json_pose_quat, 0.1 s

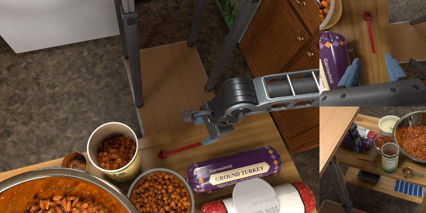R 575 -128 162, 1 -13 -99, -100 -5 0, 56. Camera 741 -337 838, -38 13 -92, 26 97 3
{"arm": {"position": [0.575, -0.128, 0.162], "rotation": [0.045, 0.722, -0.688, 0.049], "gripper": 0.056}}

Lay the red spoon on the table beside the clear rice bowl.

{"done": true}
